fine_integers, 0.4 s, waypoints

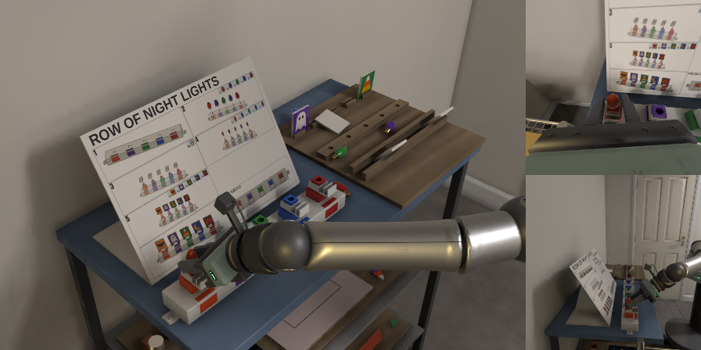R 834 348 960, 79 -22 -57, -26 -97 0, 31. Base. Camera 493 1015 1703, 24 -76 -61, -95 -30 0
83351,34754,96023,26508,-3490,13935,3067,0,0,0

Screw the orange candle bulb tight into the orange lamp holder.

83499,34612,96047,28426,2778,15099,3067,12,-1,0
